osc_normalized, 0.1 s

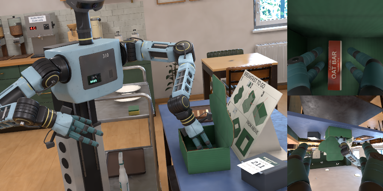R 392 -302 1085, 34 78 -53, -91 40 0, 112, tips 19 -66 131, 19 66 131, -19 66 131, -19 -66 131. L 531 152 876, 32 30 -90, 70 -72 0, 51, tips 19 34 131, 19 -33 131, -19 -33 131, -19 33 131. Base. Camera 1302 -985 1511, -67 69 -27, 74 67 -10

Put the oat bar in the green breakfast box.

[0.000, 0.000, 0.000, 0.000, 0.000, 0.000, -1.00, 0.000, 0.000, 0.000, 0.000, 0.000, 0.000, 0.000, 0.000, 0.000, 0.000, 0.000, 0.000, -0.009, -0.010, 0.112, 0.000, 0.000, 0.000, 0.08, 0.000, 0.000, 0.000, 0.000, 0.000, 0.000, 0.000, -0.009, -0.001, 0.000, 0.000, 0.000, 0.000, 0.000, 0.000]
